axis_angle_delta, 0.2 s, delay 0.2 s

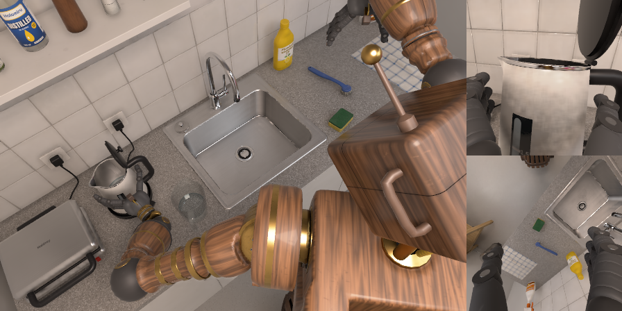R 665 44 1461, 0 0 -100, 0 100 0, 126, tips 0 -75 145, 23 74 147, 0 74 147, -23 74 147. L 321 797 1071, 58 80 12, 81 -59 0, 126, tips 0 86 138, 23 -86 139, 0 -86 139, -23 -86 139. Camera -159 215 2133, 51 15 -85, 15 -99 -8

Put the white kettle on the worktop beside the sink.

right position: 0.1 -0.1 0.0; rotation: -0.17 0.91 -0.38 0.1
left position: 1.1 1.4 0.2; rotation: -0.64 0.76 0.14 0.1; thumb: 0.0 0.1 -0.1; index: 0.0 0.0 0.0; middle: 0.0 0.0 0.0; ring: 0.0 0.0 0.0
